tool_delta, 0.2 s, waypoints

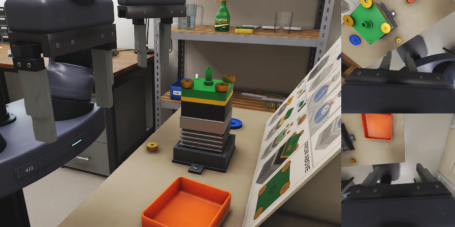R -105 124 320, 0 100 0, -36 0 -93, 96. L -31 110 550, 0 100 0, -87 0 -49, 34. Camera 301, 0 37 93, 100 0 0

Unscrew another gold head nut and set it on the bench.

R500500500 L513491470500500555500
